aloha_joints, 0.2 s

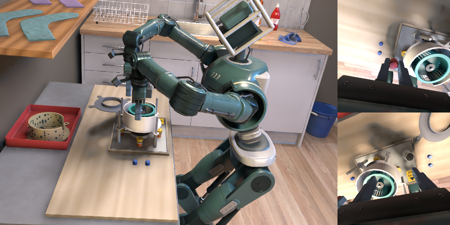R joints 117 20 -101 91 -64 88 -108, 445 -43 204, 0 0 -100, -7 -100 0, 88. L joints 118 42 -102 110 -68 90 -114, 404 157 188, -1 0 -100, 0 -100 0, 21. Torso joints 305. Base. Camera 390 1326 800, -7 -89 -45, -99 3 9
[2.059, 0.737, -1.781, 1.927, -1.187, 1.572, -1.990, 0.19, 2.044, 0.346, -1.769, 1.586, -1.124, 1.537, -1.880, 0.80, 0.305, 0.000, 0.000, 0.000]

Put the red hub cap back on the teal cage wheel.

[2.067, 0.584, -1.749, 1.872, -1.141, 1.555, -1.895, 0.00, 2.044, 0.447, -1.796, 1.573, -1.147, 1.568, -1.966, 1.00, 0.302, 0.000, 0.000, 0.000]
